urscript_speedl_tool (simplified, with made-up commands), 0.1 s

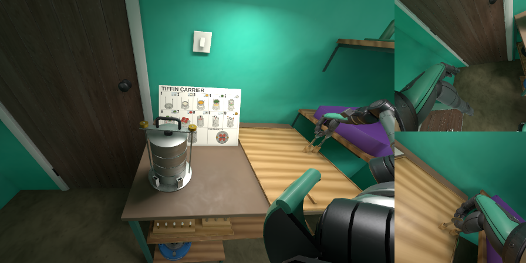R 623 354 547, -1 99 10, -7 -10 99, 3, tips 15 35 125, 24 53 126, 6 53 126, -10 40 66, -22 39 60. L -427 169 95, 0 100 0, 57 0 -82, 96, tips 15 12 123, 21 -106 124, 4 -106 125, -13 -107 122, -28 -104 102. Base. Head -35 29. Camera 499, 5 59 81, 100 -8 0

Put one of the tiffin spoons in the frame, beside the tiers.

right: speedl(in_tool([0.000, 0.000, 0.000, 0.00, 0.00, 0.00]), a=5)
right: rq_move(255)
right: set_thumb([0.010, 0.040, -0.008])
right: set_index([0.002, -0.022, 0.003])
right: set_middle([0.000, -0.029, -0.009])
right: set_ring([0.000, 0.000, -0.010])
right: set_little([0.008, 0.000, -0.011])
left: speedl(in_tool([0.000, 0.000, 0.000, 0.00, 0.00, 0.00]), a=5)
left: rq_move(0)
left: set_thumb([0.000, 0.000, 0.000])
left: set_index([0.000, 0.000, 0.000])
left: set_middle([0.000, 0.000, 0.000])
left: set_ring([0.000, 0.000, 0.000])
left: set_little([0.000, 0.000, 0.000])
set_base([0.000, 0.000, 0.00])
set_head([0.00, 0.00])
